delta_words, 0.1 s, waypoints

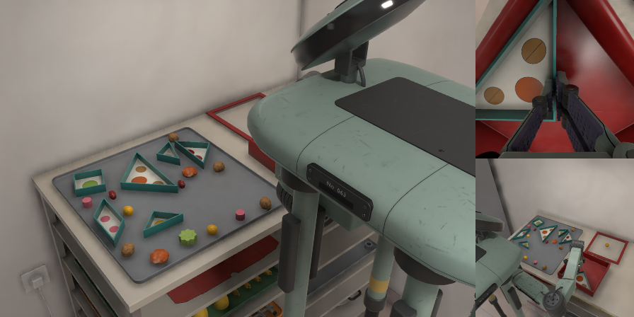R 198 836 1242, 2 100 -1, -98 2 18, 3. Base. Camera 868, 0 55 83, 100 1 0

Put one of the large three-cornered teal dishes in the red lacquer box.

R tipaway 0 open 10 B500500500
